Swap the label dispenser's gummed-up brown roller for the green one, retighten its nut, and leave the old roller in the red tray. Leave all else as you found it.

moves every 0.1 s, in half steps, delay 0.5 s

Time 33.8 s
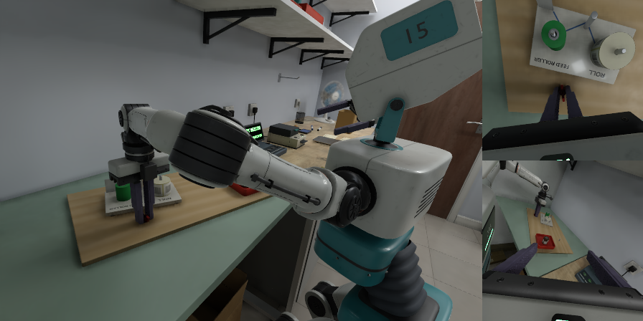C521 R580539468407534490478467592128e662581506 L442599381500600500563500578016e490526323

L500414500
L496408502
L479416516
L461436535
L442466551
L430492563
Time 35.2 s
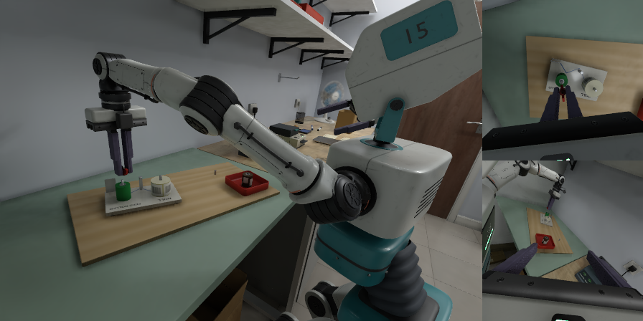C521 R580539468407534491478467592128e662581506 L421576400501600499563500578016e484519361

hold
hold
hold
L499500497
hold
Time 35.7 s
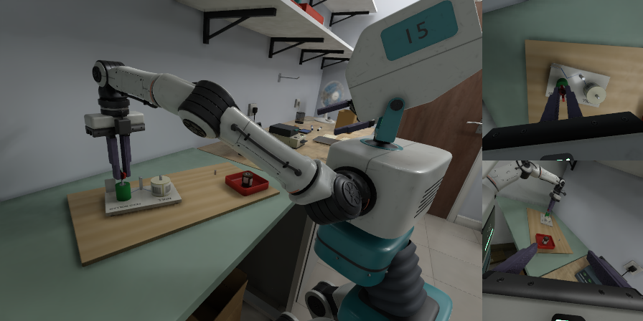C521 R580539468407534490478467592128e662581506 L420579400500600500563500578016e483520360

L500500500
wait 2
L500502500
L500506500
L500510500
L500514500
L500514500
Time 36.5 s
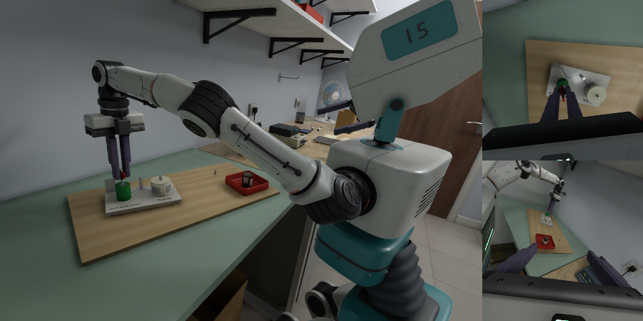C521 R580539468407534490478467592128e662581506 L420579400500600500563500578016e483520360

L500520500500508500500
L500520500501544498500
L500518500499574497500
L500502500500556500500
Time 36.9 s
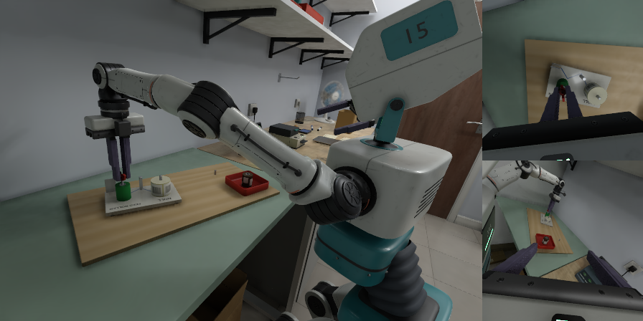C521 R580539468407534490478467592128e662581506 L420580400500600500563500578016e483520360

L500502500500522500500
hold
hold
L500502500500500500532
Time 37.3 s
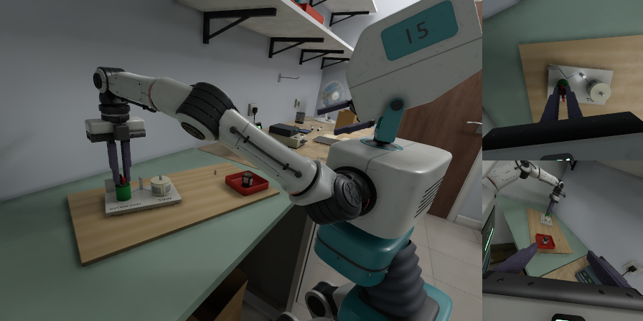C521 R580539468407534490478467592128e662581506 L420582400500600500582500557016e483521358

hold
hold
L500502500500498500500
hold
hold
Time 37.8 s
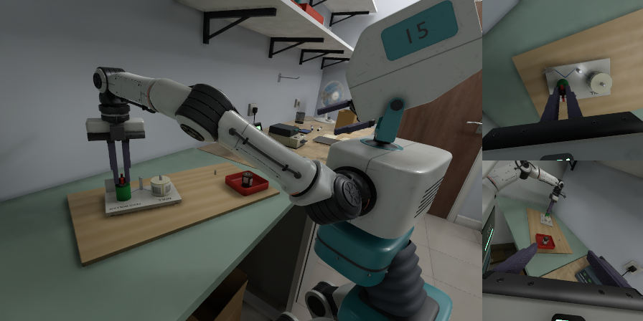C521 R580539468407534490478467592128e662581506 L420582400500600500588500548016e483521358

L500498504
L501498531
L507496555
L530498555500494500500
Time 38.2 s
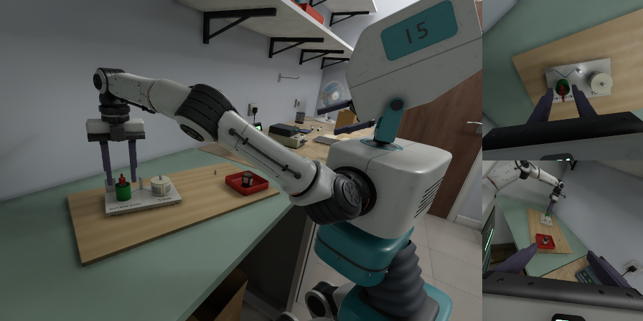C521 R580539468407534490478467592128e662581506 L420583400500600500588500548048e483522358

L552500531500488500500e510478476
L560498482500486500500
L553498441501486498500
L513500431501486498500
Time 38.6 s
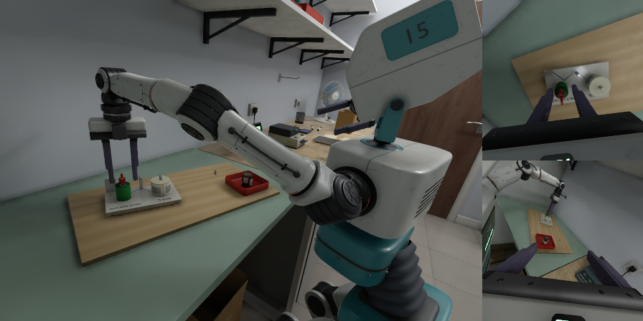C521 R580539468407534490478467592128e662581506 L421582406500600500587500548048e482522364

L468502448501486498500
L444502485498486499500
L441502516498486499500
L452500546499486502500
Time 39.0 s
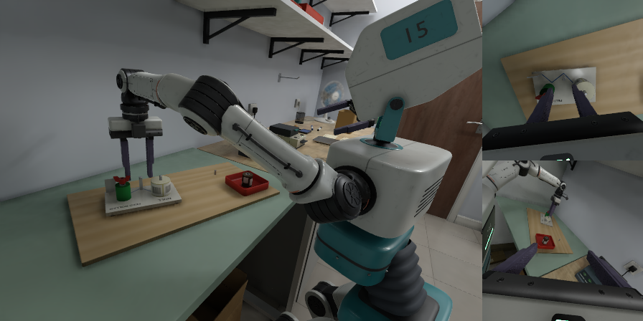C521 R580539468407534490478467592128e662581506 L430582406499600500583501555048e484518357

L470500559499486502500
L508502558500486500500
L541500545500486500500
L562498502502488501500
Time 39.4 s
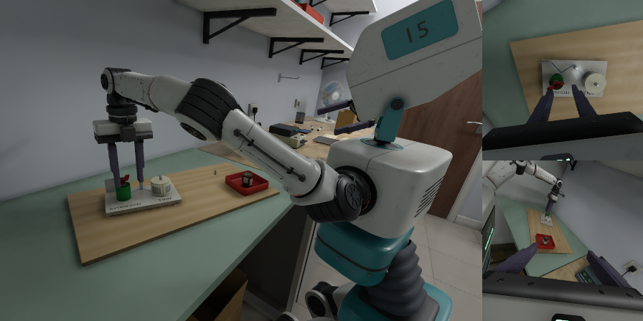C521 R580539468407534490478466592128e662581506 L423582400501600500576499565048e483520356

L567498458502488501500
L533500436501486498500
L485502440500486500500
L451504469498486499500
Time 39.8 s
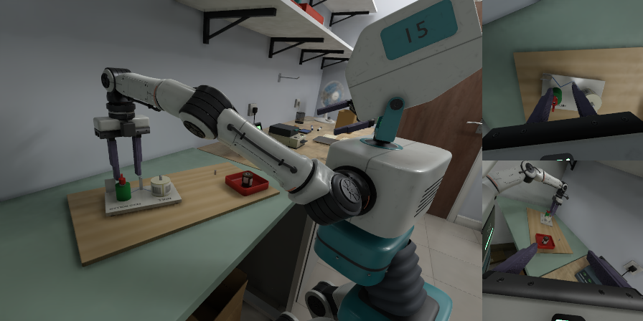C521 R580539468407534490478466592128e662581506 L423582411500600500569500573048e483521367

L440502499498486499500
L441500530500486500500
L452500546499486502500
L487502557499486502500
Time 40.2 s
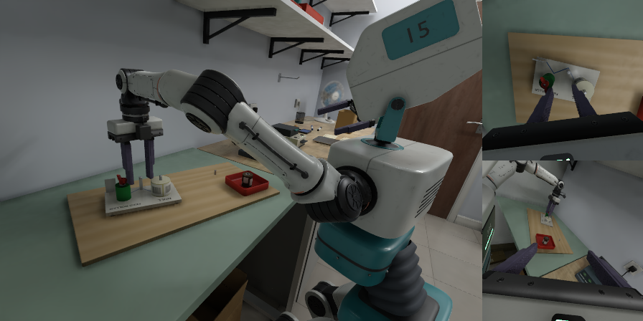C521 R580539468407534490478467592128e662581506 L431582402500600501563500578047e486516352

L522500557499486502500
L549498527502488501500e512470463
L565498488502490501500e510464408
L558498460503488499500
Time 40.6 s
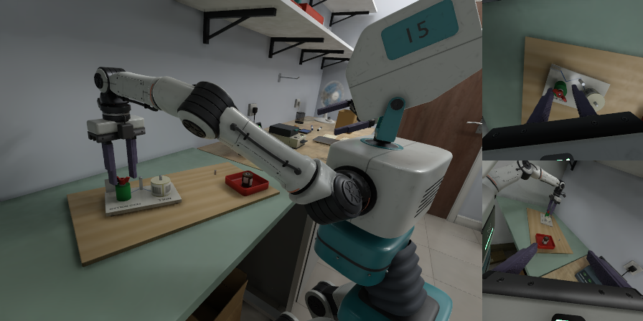C521 R580539468407534490478467592128e662581506 L419582403501600500553499585048e483521361

L523498446501488498500
L480502447498486499500
L451502469498486499500
L438502496500486500500
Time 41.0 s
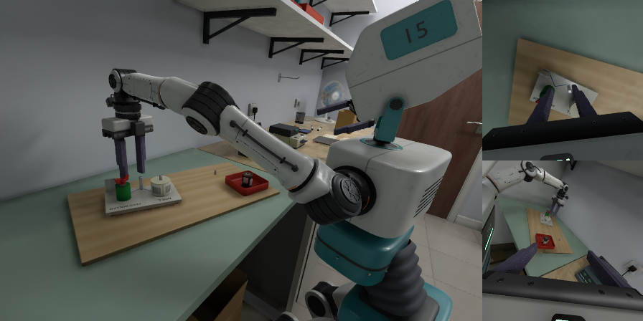C521 R580539468407534490478467592128e662581506 L424583411500600500545501589048e483521368

L437500521500486500500
L453500537500486500500
L486502555499488502500
L516500556499488502500
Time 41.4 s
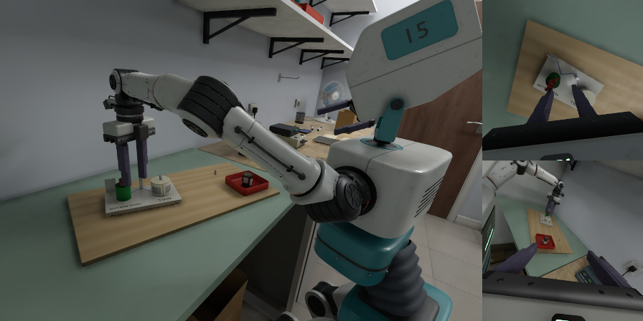C521 R580539468407534490478467592128e662581506 L425582401500600500535500594048e484519355

L541498533500490500500
L555498505502492501500
L559498486502490501500
L542500464501488498500
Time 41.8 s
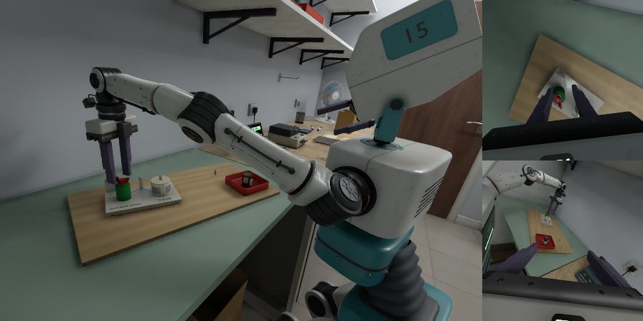C521 R580539468407534490478467592128e662581506 L416583408500600500525500597049e481527372

L509500442500488500500
L475502448500486500500
L451502469498486499500
L440502492498486499500
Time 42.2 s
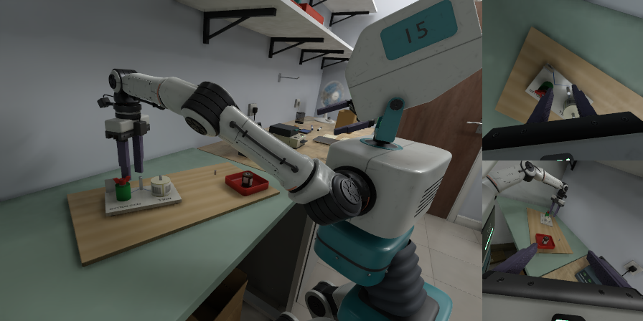C521 R580539468407534490478467592128e662581506 L426583411500600500518500598048e484518363

L438500510498488499500
L463500508500492500500
L507502492499496502500
L537498477
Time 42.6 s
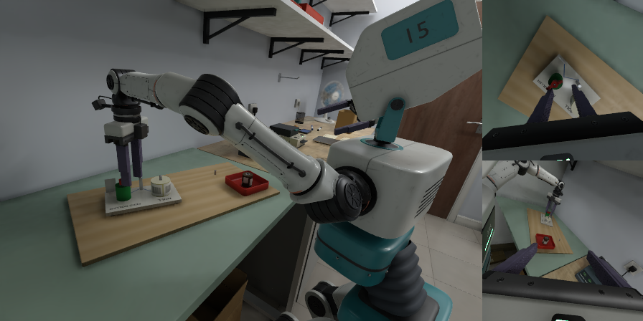C521 R580539468407534490478467592128e662581506 L423583402500600501508500600048e484519358

L532498482
hold
hold
L500500500500500500460
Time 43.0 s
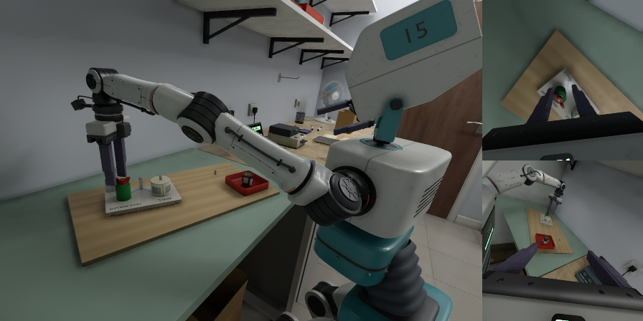C521 R580539468407534490478467592128e662581506 L416583402501600500502500600048e482524366

L500500500500500500460
L500500500500500500460
hold
hold
